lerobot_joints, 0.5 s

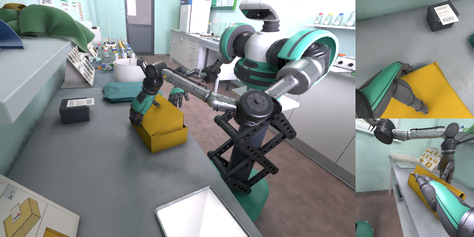R joints 8 39 -16 124 79 -62 -18, 379 -64 847, -16 47 -87, 60 75 29, 29, tips 56 104 75, 27 143 97, 5 153 102, -17 144 98, -41 121 88. L joints 69 18 -55 76 57 -84 68, 579 -8 878, -37 -45 -81, -86 -16 48, 96, tips 15 13 123, 21 -106 124, 4 -106 125, -13 -107 121, -28 -104 102. Torso joints 224. Base. Camera 689 662 1244, -31 -81 -50, -95 32 7
{"right_j1.pos": 8.2, "right_j2.pos": 39.4, "right_j3.pos": -15.7, "right_j4.pos": 123.8, "right_j5.pos": 78.7, "right_j6.pos": -61.8, "right_j7.pos": -17.6, "right_grip.pos": 31, "right_thumb_x.pos": 55.7, "right_thumb_y.pos": 103.8, "right_thumb_z.pos": 74.6, "right_index_x.pos": 26.9, "right_index_y.pos": 143.2, "right_index_z.pos": 96.9, "right_middle_x.pos": 4.7, "right_middle_y.pos": 153.1, "right_middle_z.pos": 101.5, "right_ring_x.pos": -16.8, "right_ring_y.pos": 144.1, "right_ring_z.pos": 98.2, "right_little_x.pos": -41.4, "right_little_y.pos": 120.9, "right_little_z.pos": 87.6, "left_j1.pos": 69.2, "left_j2.pos": 17.6, "left_j3.pos": -55.2, "left_j4.pos": 75.8, "left_j5.pos": 57.1, "left_j6.pos": -84.4, "left_j7.pos": 67.8, "left_grip.pos": 100, "left_thumb_x.pos": 15.5, "left_thumb_y.pos": 12.8, "left_thumb_z.pos": 122.8, "left_index_x.pos": 21.2, "left_index_y.pos": -105.7, "left_index_z.pos": 123.9, "left_middle_x.pos": 4.2, "left_middle_y.pos": -106.3, "left_middle_z.pos": 125.5, "left_ring_x.pos": -12.7, "left_ring_y.pos": -106.7, "left_ring_z.pos": 121.2, "left_little_x.pos": -28.0, "left_little_y.pos": -104.4, "left_little_z.pos": 102.2, "t1.pos": 224.2, "forward.pos": 0.0, "left.pos": 0.0, "turn_left.pos": 0.0}

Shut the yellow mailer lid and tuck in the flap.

{"right_j1.pos": 3.7, "right_j2.pos": 40.9, "right_j3.pos": -14.3, "right_j4.pos": 126.0, "right_j5.pos": 78.7, "right_j6.pos": -60.3, "right_j7.pos": -18.3, "right_grip.pos": 30, "right_thumb_x.pos": 55.9, "right_thumb_y.pos": 103.7, "right_thumb_z.pos": 75.1, "right_index_x.pos": 26.7, "right_index_y.pos": 142.8, "right_index_z.pos": 97.2, "right_middle_x.pos": 4.8, "right_middle_y.pos": 153.1, "right_middle_z.pos": 101.6, "right_ring_x.pos": -21.3, "right_ring_y.pos": 144.6, "right_ring_z.pos": 97.3, "right_little_x.pos": -39.0, "right_little_y.pos": 121.0, "right_little_z.pos": 87.7, "left_j1.pos": 66.3, "left_j2.pos": 21.0, "left_j3.pos": -57.0, "left_j4.pos": 84.8, "left_j5.pos": 50.8, "left_j6.pos": -80.8, "left_j7.pos": 71.8, "left_grip.pos": 100, "left_thumb_x.pos": 15.3, "left_thumb_y.pos": 12.5, "left_thumb_z.pos": 123.2, "left_index_x.pos": 21.2, "left_index_y.pos": -106.6, "left_index_z.pos": 123.6, "left_middle_x.pos": 4.4, "left_middle_y.pos": -102.3, "left_middle_z.pos": 126.2, "left_ring_x.pos": -13.2, "left_ring_y.pos": -101.9, "left_ring_z.pos": 122.4, "left_little_x.pos": -28.1, "left_little_y.pos": -104.4, "left_little_z.pos": 102.2, "t1.pos": 224.2, "forward.pos": 0.0, "left.pos": 0.0, "turn_left.pos": 0.0}
